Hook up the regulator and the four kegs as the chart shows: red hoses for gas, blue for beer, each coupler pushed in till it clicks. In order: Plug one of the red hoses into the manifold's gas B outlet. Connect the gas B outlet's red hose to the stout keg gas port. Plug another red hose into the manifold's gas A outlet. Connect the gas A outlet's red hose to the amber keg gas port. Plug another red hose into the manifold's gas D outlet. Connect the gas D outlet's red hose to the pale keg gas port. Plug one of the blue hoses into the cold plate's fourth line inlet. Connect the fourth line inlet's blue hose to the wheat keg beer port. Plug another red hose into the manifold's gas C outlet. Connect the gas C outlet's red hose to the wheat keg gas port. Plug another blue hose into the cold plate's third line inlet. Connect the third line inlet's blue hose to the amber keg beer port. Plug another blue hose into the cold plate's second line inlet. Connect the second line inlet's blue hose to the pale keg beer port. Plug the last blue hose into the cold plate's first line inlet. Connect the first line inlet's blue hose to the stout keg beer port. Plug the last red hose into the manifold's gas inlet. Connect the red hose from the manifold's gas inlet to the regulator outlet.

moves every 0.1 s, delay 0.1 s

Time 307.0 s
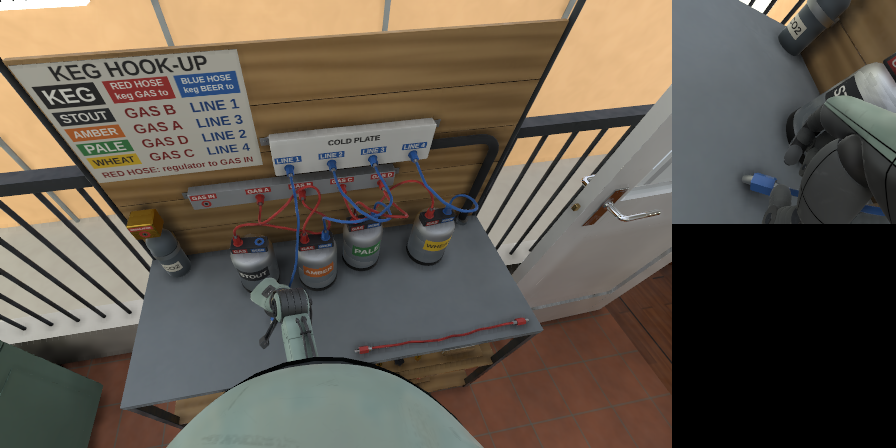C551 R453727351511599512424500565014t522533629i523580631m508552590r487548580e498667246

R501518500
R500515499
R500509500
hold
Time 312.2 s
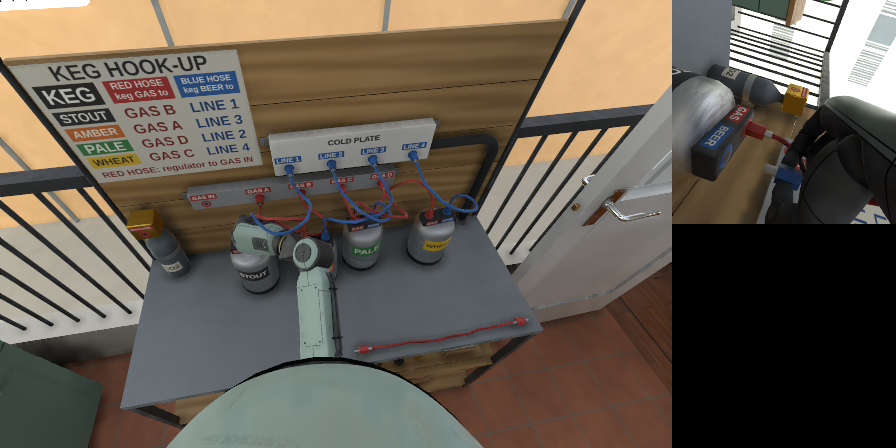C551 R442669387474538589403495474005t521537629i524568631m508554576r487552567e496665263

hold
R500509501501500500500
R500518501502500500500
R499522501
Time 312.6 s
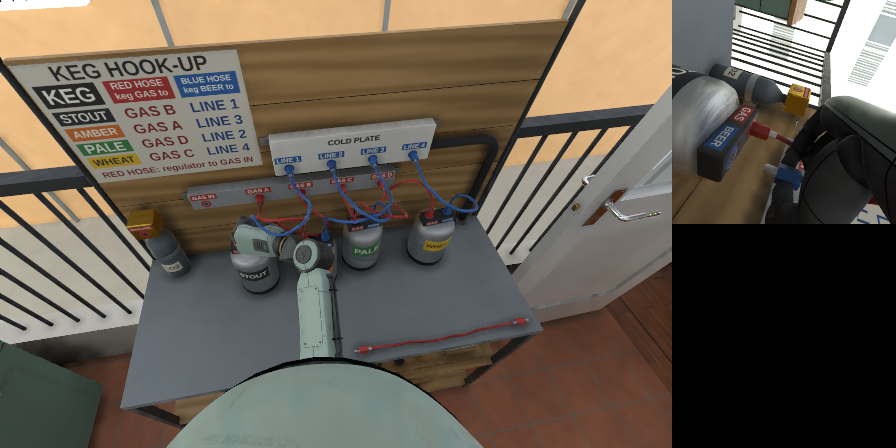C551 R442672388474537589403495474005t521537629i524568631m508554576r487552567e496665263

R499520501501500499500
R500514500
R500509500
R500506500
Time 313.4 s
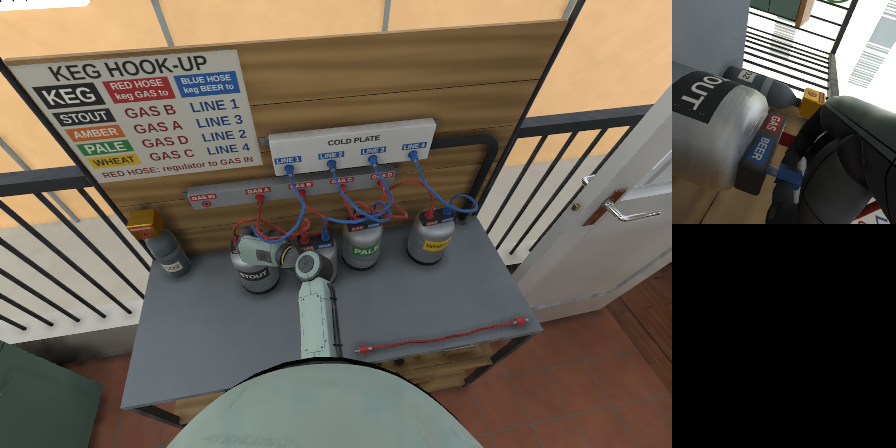C551 R442681388474535590404495474005t521537629i524568631m508554576r487552567e496665261

hold
R501503500500500500500
Ri502488494r500499501
R501499500t502507497i501496497m500499505r500498505
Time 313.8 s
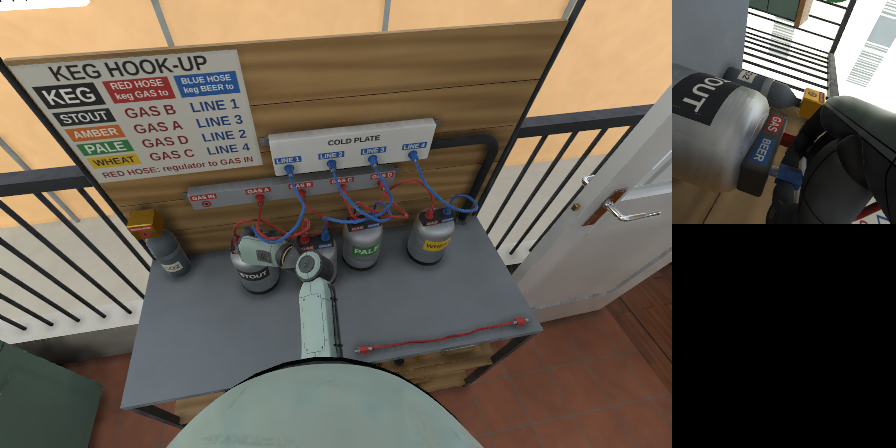C551 R442682388474536590404494474005t521537629i524568631m508554576r487552567e496665261

R501498500t502500499i500506499m500498510r500499506
Rt501497501i499509500m500500509r500497509
R499495500t501497501i499509500m500500508r500498510
R499490500501500498500t500497500m500500505r500499509
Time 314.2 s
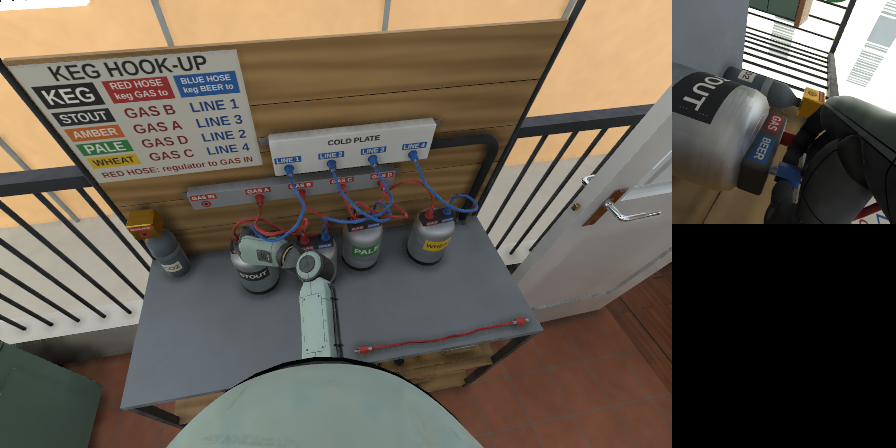C551 R442681388474536590404494474009t522536629i524575630m508553585r487549575e496665261

R500487500501500496500i499502500r500500506
R500487500501500496500
R500490500501500497500t500501500i500499500
hold
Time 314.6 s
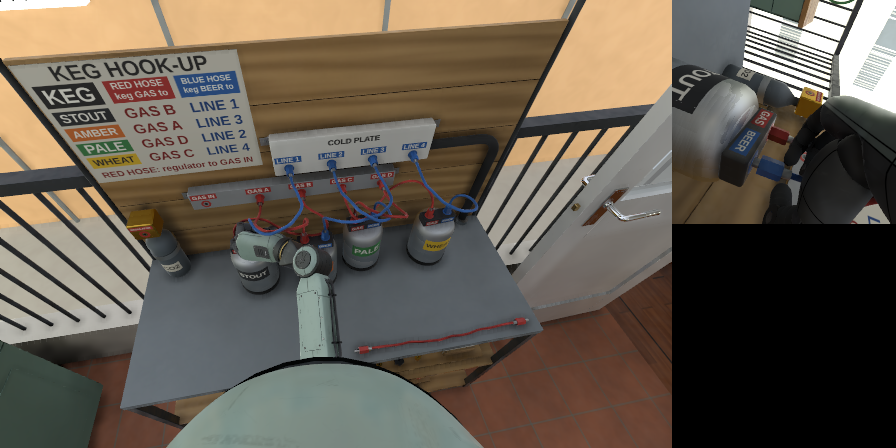C551 R442676388476535590403499474013t522534628i523579631m508552589r487548583e496665262

Rr500500499
hold
Rr500500498
Rt500502500i500497500r500500498
Rt500504500i501495500r500500498
Rt500504500i501495500
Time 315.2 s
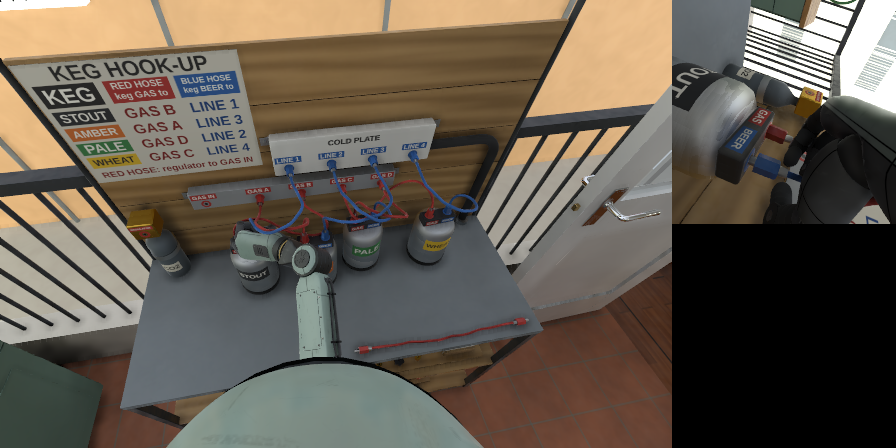C551 R443675388476535590403500474010t522536629i523577631m508552589r487548581e496665262

Ri501495500
Rt500502500i500495500
Ri500495500
Rt500502500i500495500
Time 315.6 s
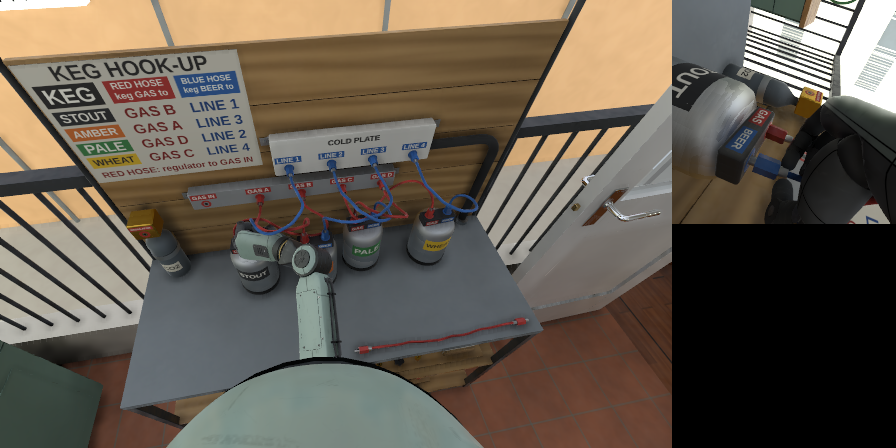C551 R443675388476535590403500474003t522540629i524570631m508552589r487548580e496665262

Rt500503500i501495500
Rt500504500i500499500
Rt500500499i500499500
Rt501507496i502492495m500500499r500500498
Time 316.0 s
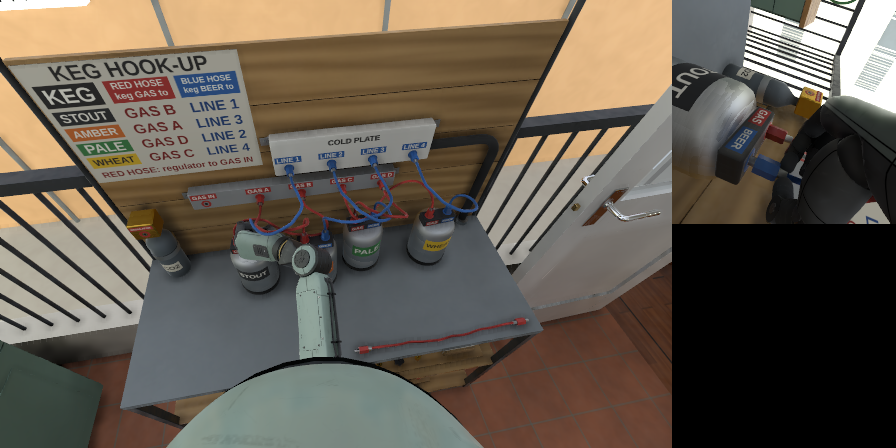C551 R443675388476535590403500474000t522542629i524568631m508553589r487548580e496665262

Rt502515492i503484491m500499496r500500496
Rt503521489i504480487
Rm500500496r500500496
Ri503480487m500500496r500500497
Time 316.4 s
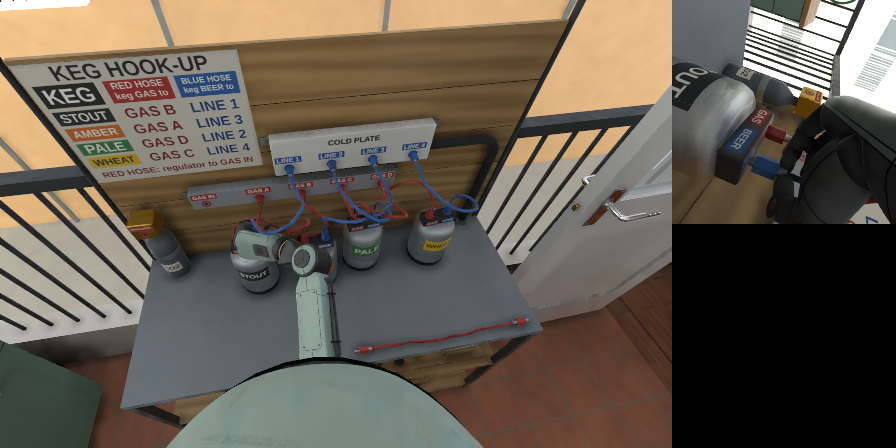C551 R442675388476535590403500474000t523544628i526566630m508552586r487548576e496665262

Rm500500496r500500497
R501500500m500500496r500500497
Rm500500496r500501497
hold
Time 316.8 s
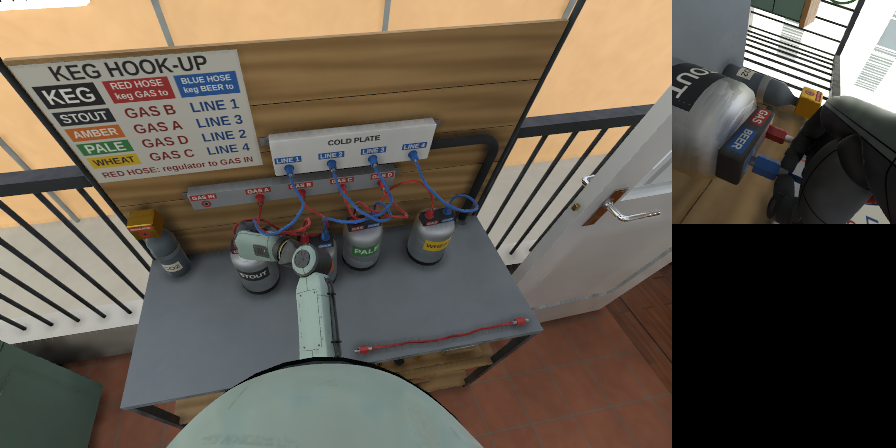C551 R443675388476535590403500474000t523544627i525566630m508552581r487548572e496665262

Rm500500497r500501497
R500501500
R500503500m500501498r500501498
R500506500
R500509500m500502499r500502499
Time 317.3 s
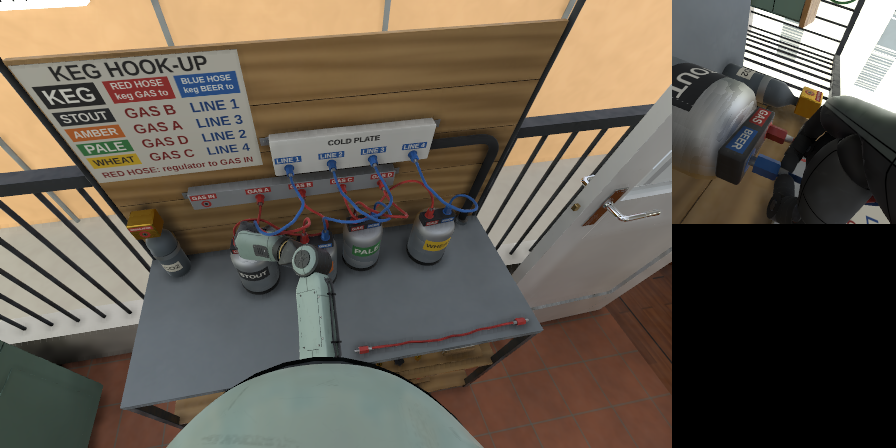C551 R443676388476535591403500474000t523544627i525566630m508552577r487550569e496665262

R500511500
R500513500
R500513500
R500510500
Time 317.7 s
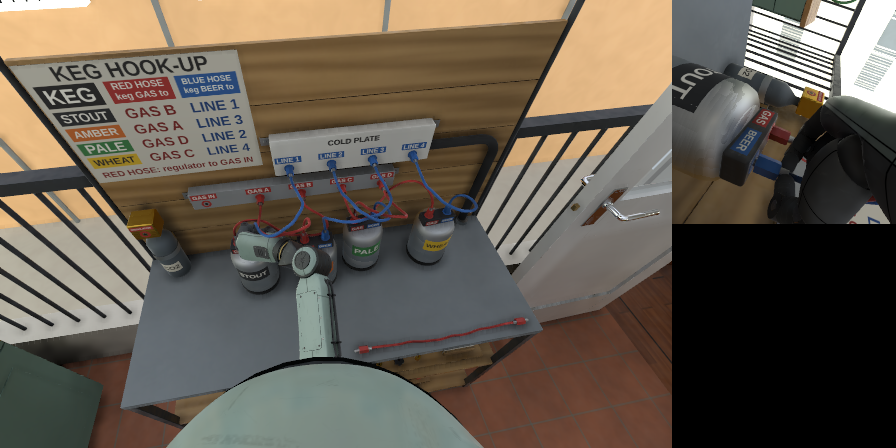C551 R442677389476535591403500475000t522544627i525566630m508554576r487552568e496665262

R500508500
R500505500
R500503500
R500500500
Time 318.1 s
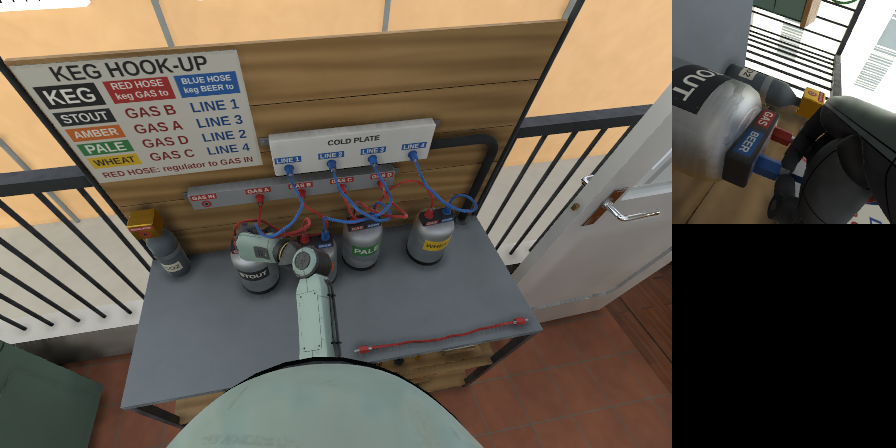C551 R442677388476535591403500474000t522544627i525566630m508554576r487552568e496665262

R500499500
R500499500
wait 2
Rt503517491i504482489
Rt501507497i501493495m500499505r500498504
Rt500495501i499508499m500500507r500499506
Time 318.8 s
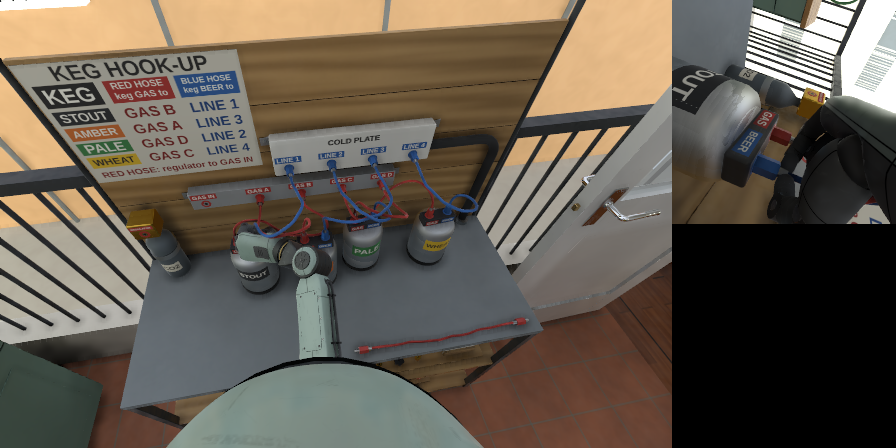C551 R442677388476535590403500474000t522544627i525566630m508554576r487552568e496665262

Rt500489501i498514500m500498510r500496509
Rt500488501i498514500m500500504r500498508
Ri499508501m499500503r500499506
Rt500498500i500502500m499500504
